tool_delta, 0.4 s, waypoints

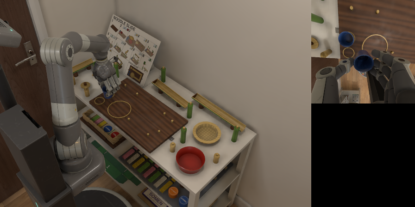R -262 1221 1313, 4 100 -4, 74 -5 -67, 51, tips 0 -37 176, 30 32 178, 0 37 179, -30 32 178. Base. Camera 1371, 0 71 70, 100 0 0

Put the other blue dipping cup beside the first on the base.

R482433536500499505485t500504499i500500500m500495499r500501500 B501500500
